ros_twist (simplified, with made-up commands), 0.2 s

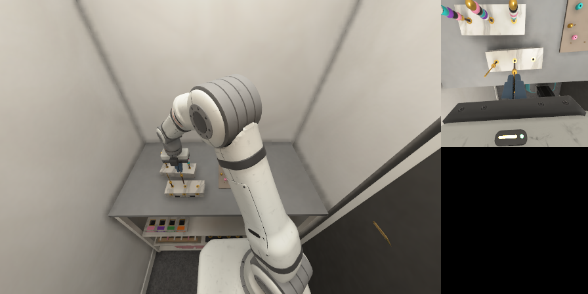R 451 332 1051, 0 1 -100, 0 -100 -1, 3. Base. Camera 6 148 1617, 72 -2 -69, -3 -100 0

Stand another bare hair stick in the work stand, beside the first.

twist: {linear: {x: 0.002, y: -0.004, z: -0.037}, angular: {x: 0.00, y: 0.00, z: 0.00}}
gripper: {position: 0.000}
cmd_vel: {linear: {x: 0.000, y: 0.000}, angular: {z: 0.00}}
